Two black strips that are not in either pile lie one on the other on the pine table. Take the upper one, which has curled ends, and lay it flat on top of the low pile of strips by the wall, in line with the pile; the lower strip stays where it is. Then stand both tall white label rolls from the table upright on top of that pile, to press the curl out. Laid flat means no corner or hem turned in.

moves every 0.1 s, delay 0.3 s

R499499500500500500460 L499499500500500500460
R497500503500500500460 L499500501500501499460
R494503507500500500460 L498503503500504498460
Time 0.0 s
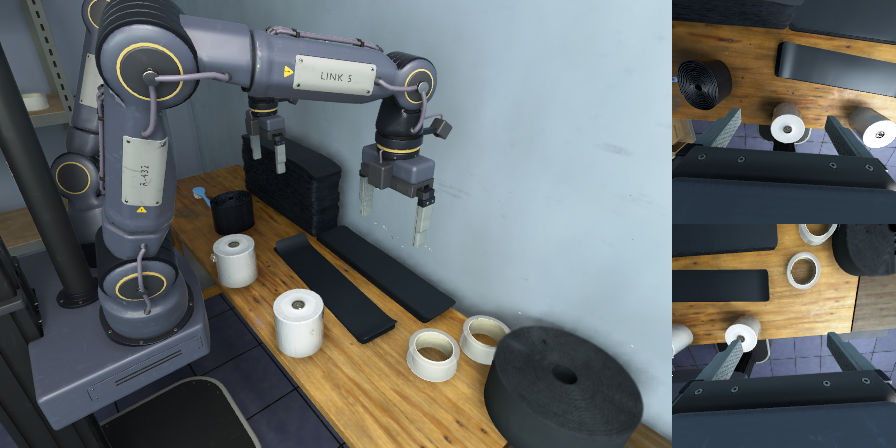C531 R523584391500600500563500422110e452513361 L457596486500600500563500422110e382513482

R490507515500500499500 L497506506500508497500
R486511524501501499500 L497508508499512496460
R482515533501501499460 L497510510499515495460
R479517538501501499460 L497511510499516495460
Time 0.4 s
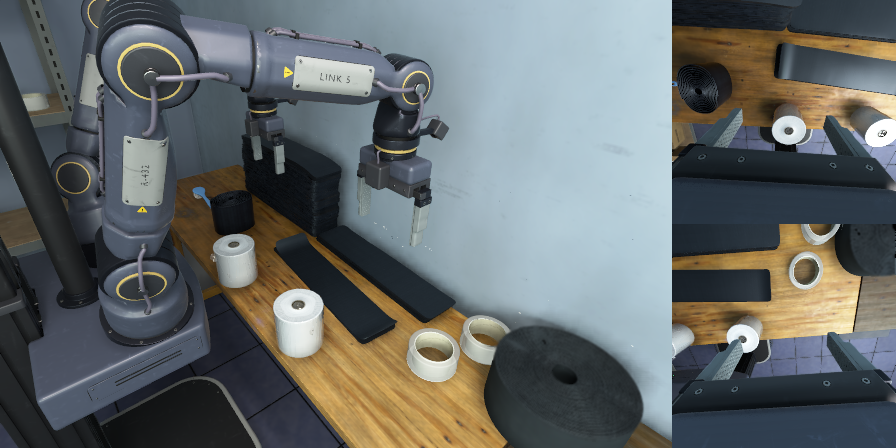C531 R522585393500600500563500422103e452513361 L457597487502600500559499420099e381513482

R477518540501501498473 L497511510499517494460
R477519540 L497511510499517494460
R477519540501500499500 L497511510499516494466
R478519539502501499500 L498510509499516495500
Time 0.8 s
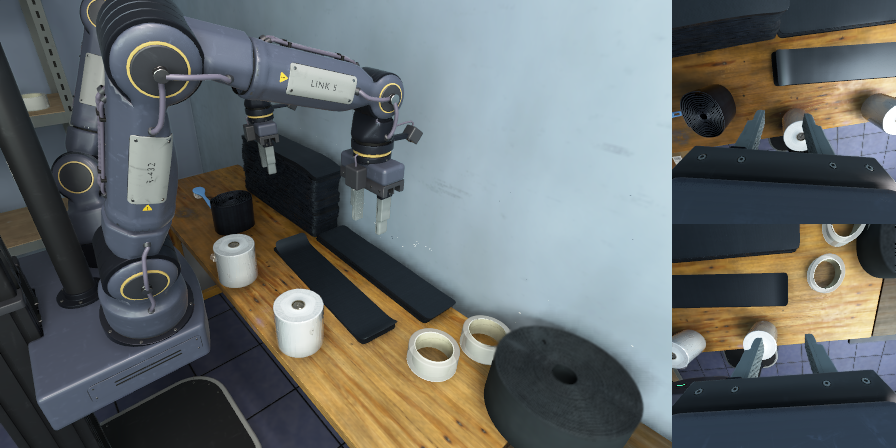C531 R514592407501600501562500421046e451513363 L456602491508600497540494408042e379514485

R477519540502501498500 L497510509499517494500
R478519540 L497510508499517494500
R478518539501501499500 L497510509499516494500
R478519539501501499500 L497510508500516494500
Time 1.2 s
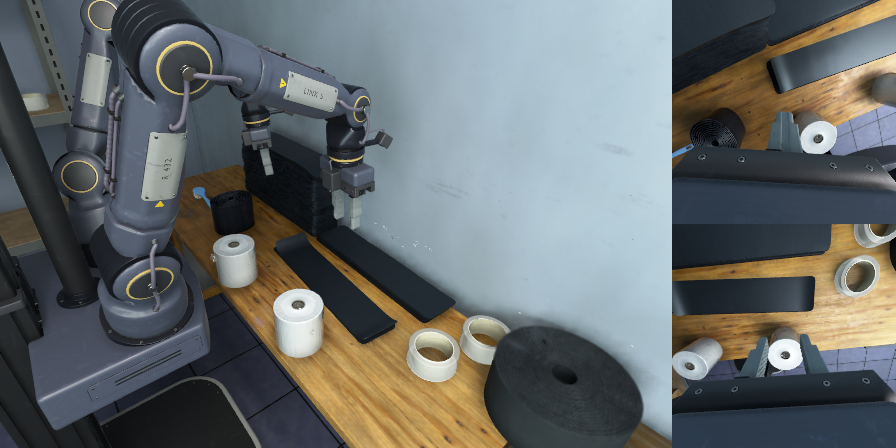C531 R505601424504600503561500420040e454513367 L455606495516599493515491402000e376515489

R478519540501501499500 L497510509500517494500
R478519539502501499500 L497509508499517495500
R477519540502501498500 L497510508499517495500
R477519539 L497510508499517494500
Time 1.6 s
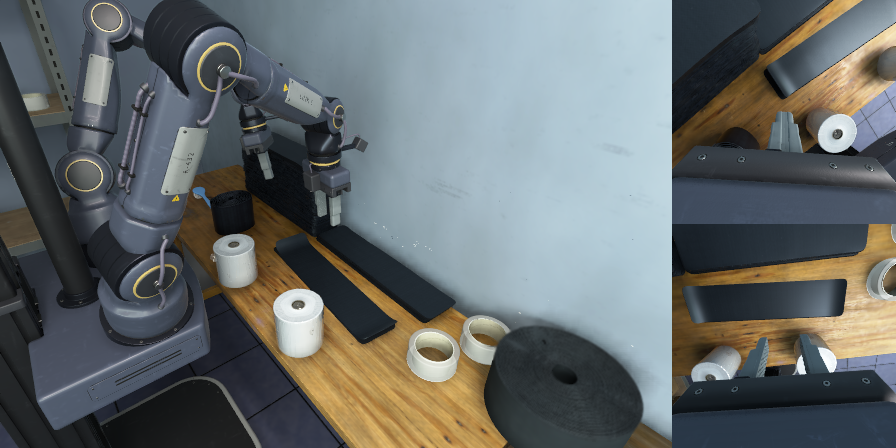C531 R495610442506600503560499420040e459514377 L454611499522597487489490401000e373517494

R478519539501500499500 L497510508499516494500
R479519539502501499500 L497510508499516494500
R479519538502501499500 L497511508499517495500
R479518538501501498500 L497512508499517495500
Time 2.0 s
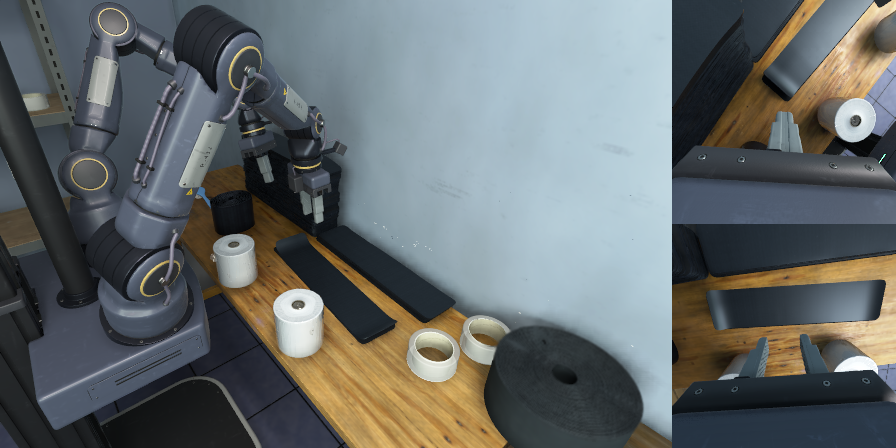C531 R487617457507600505558499419040e462517391 L453615502525595481466490406000e372520500

R478520539 L497514508499517494500
R478522538501500499500 L497516508499516494500
R480527535502501499500 L498520508500516494500
R482530531 L498524508500517494500
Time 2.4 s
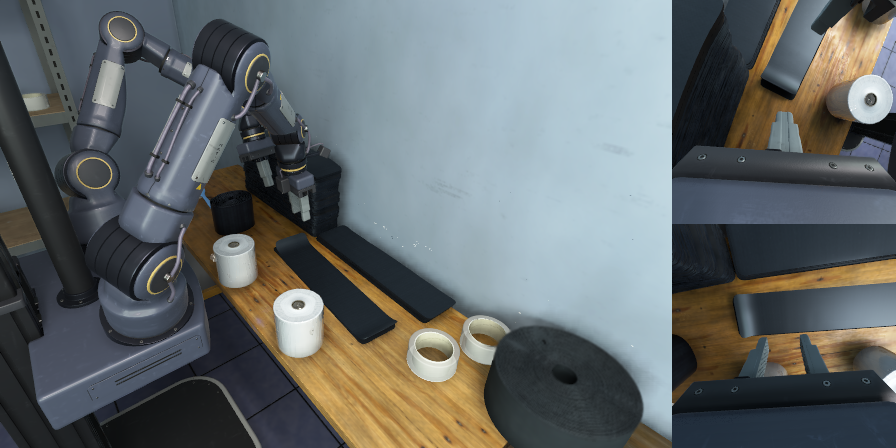C531 R476627476510599506557499418040e461522407 L452621507527592472441493420000e371524507

R484533526 L499531507499515495500
R488534520501500499500 L502536506499511496500
R493528512 L503532503500507498500
R495518506 L502522501501503499500
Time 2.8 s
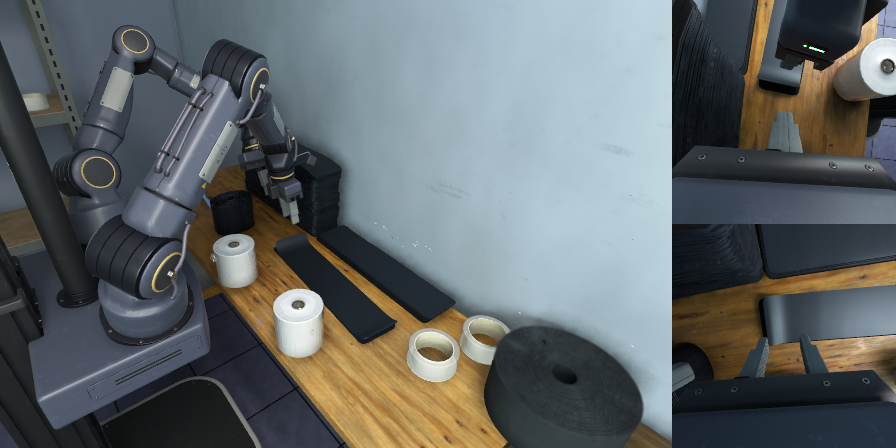C531 R468639491511599507556500417040e458530424 L451631511527589464423498437000e372532516

R498508502 L501511499
hold
hold
hold
